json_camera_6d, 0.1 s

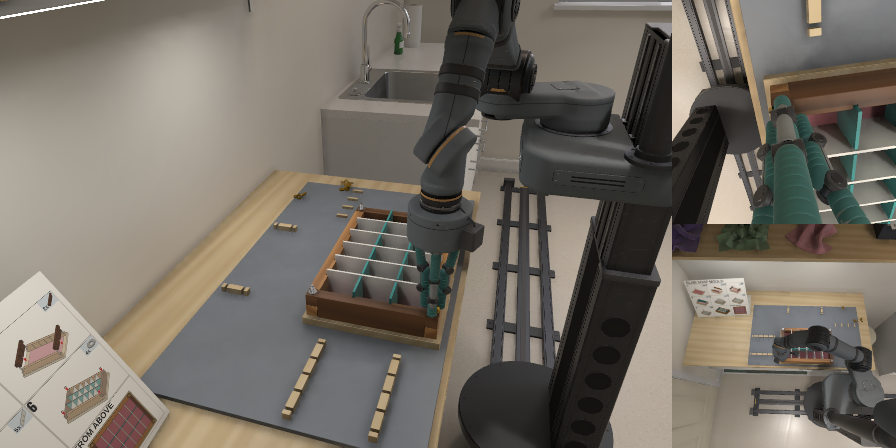R 170 140 881, 4 86 51, -95 18 -24, 16. Base. Camera 671, -3 -86 -50
{"arm": {"position": [0.170, 0.140, 0.881], "rotation": [0.304, 0.472, -0.827, -0.952, 0.185, -0.244], "gripper": 0.016}, "base": [0.000, 0.000, 0.000]}

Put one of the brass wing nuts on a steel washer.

{"arm": {"position": [0.171, 0.142, 0.882], "rotation": [0.292, 0.475, -0.830, -0.956, 0.177, -0.235], "gripper": 0.009}, "base": [0.000, 0.000, 0.000]}
